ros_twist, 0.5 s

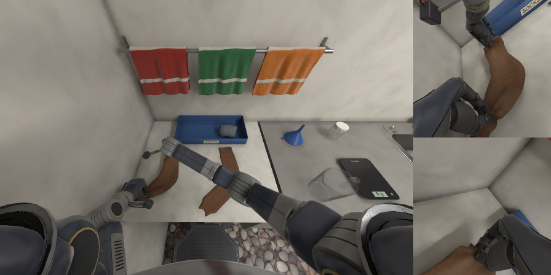R 510 202 338, 3 1 -100, 91 41 3, 0, tips 14 37 125, 19 52 126, 3 51 127, -13 47 122, -28 48 109. L 294 280 338, 3 0 -100, -100 -9 -3, 0, tips 15 -35 125, 21 -50 126, 7 -50 126, -12 -47 122, -28 -49 110. Base. Head 0 52. Camera 107 1 985, 62 0 -79, 0 -100 0

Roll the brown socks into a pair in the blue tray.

right_twist: {linear: {x: 0.032, y: -0.051, z: 0.095}, angular: {x: 0.00, y: 0.00, z: 0.00}}
right_gripper: {position: 0.000}
right_thumb: {thumb_x: 0.000, thumb_y: 0.000, thumb_z: 0.000}
right_index: {index_x: 0.000, index_y: 0.000, index_z: 0.000}
right_middle: {middle_x: 0.000, middle_y: 0.000, middle_z: 0.000}
right_ring: {ring_x: 0.000, ring_y: 0.000, ring_z: 0.000}
right_little: {little_x: 0.000, little_y: 0.000, little_z: 0.000}
left_twist: {linear: {x: 0.022, y: -0.049, z: 0.096}, angular: {x: 0.00, y: 0.00, z: -0.03}}
left_gripper: {position: 0.000}
left_thumb: {thumb_x: 0.000, thumb_y: 0.000, thumb_z: 0.000}
left_index: {index_x: 0.000, index_y: 0.000, index_z: 0.000}
left_middle: {middle_x: 0.001, middle_y: 0.002, middle_z: -0.001}
left_ring: {ring_x: 0.000, ring_y: 0.000, ring_z: 0.000}
left_little: {little_x: 0.000, little_y: 0.000, little_z: 0.000}
cmd_vel: {linear: {x: 0.000, y: 0.000}, angular: {z: 0.000}}
head: {pan: 0.00, tilt: 0.00}
